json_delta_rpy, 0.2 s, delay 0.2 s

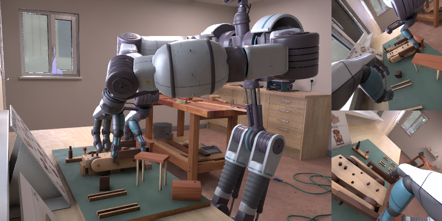R 571 -1 111, -14 1 -99, -1 -100 -1, 119, tips 22 -24 146, 30 139 149, 6 138 150. L 762 257 186, 1 -1 -100, -17 98 -1, 50, tips 21 -23 153, 34 -93 155, 9 -93 154. Base. Camera 1010 1079 437, -46 -87 -15, -89 46 3

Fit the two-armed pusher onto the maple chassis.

{"right": {"position": {"x": 0.1, "y": 0.2, "z": -5.0}, "rotation": {"roll": 0.2, "pitch": -0.1, "yaw": 0.0}}}
